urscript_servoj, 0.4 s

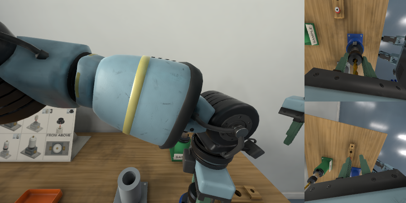R joints 152 69 -95 105 -70 113 -76, 421 -397 273, 0 -1 -100, -90 -43 1, 26. L joints 156 -6 -104 94 -51 73 166, 357 -112 191, 0 -1 -100, -98 21 0, 41. Torso joints 399. Head 0 22. Camera 210 -1 482, 93 0 -37, 0 -100 0
servoj([2.6492, 1.1991, -1.6521, 1.8276, -1.2250, 1.9795, -1.3225]) # right
rq_move(195) # right
servoj([2.7250, -0.1022, -1.8171, 1.6321, -0.8823, 1.2679, 2.8984]) # left
rq_move(160) # left
set_torso([0.399])
set_head([0.0000, 0.3760])

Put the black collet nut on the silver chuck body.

servoj([2.6495, 1.1979, -1.6519, 1.8267, -1.2248, 1.9798, -1.3221]) # right
servoj([2.6411, -0.0838, -1.7440, 1.6346, -0.9740, 1.3364, 2.4503]) # left
rq_move(183) # left
set_head([0.0000, 0.3745])
